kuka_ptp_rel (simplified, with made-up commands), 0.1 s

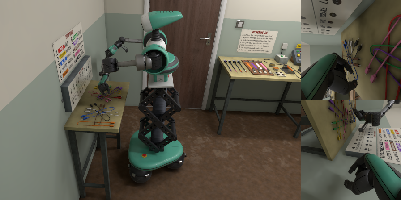R joints -23 69 26 106 116 -49 -117, 481 -386 981, 76 0 -65, 0 100 0, 10, tips 15 29 124, 15 65 126, 6 44 74, -10 40 66, -22 39 60. L joints 89 9 -112 85 77 -116 114, 390 97 874, -51 37 -78, -64 -77 5, 10, tips 15 -29 124, 15 -64 126, 6 -44 74, -10 -40 66, -22 -39 60. Torso joints 291. Base. Camera 36 1625 1768, 1 -85 -52, -100 -3 4

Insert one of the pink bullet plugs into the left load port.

R: PTP_REL {A1 -0.06, A2 0.01, A3 0.23, A4 0.11, A5 -0.05, A6 -0.08, A7 0.16}
R: GRIP(9.8)
L: PTP_REL {A1 -0.71, A2 -2.30, A3 -1.32, A4 -3.50, A5 1.67, A6 0.08, A7 1.01}
L: GRIP(9.8)
SET_torso({t1 -0.9})
